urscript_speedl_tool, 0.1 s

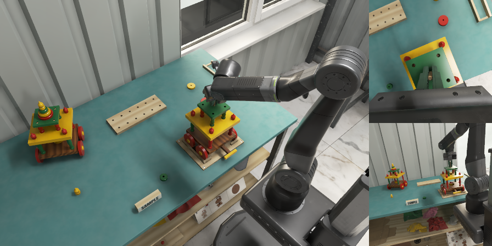R 119 865 855, -12 94 32, 94 0 35, 7. Base. Camera 1131, 0 76 65, 100 0 0

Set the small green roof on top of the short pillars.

speedl(in_tool([-0.012, -0.004, 0.029, 0.00, 0.00, 0.00]), a=5)
rq_move(255)
set_base([0.000, 0.000, 0.00])
